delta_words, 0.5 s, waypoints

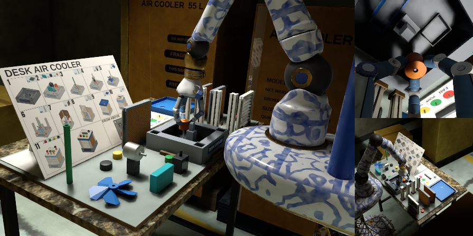R 49 350 1017, -9 100 -2, -96 -8 27, 30, tips 0 -21 146, 21 12 146, -20 12 146. Base. Camera 437, 2 32 95, 100 -6 0

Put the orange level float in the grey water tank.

R down 8 tipaway 0 close 15t500503499i495497498m505498498 B500500500
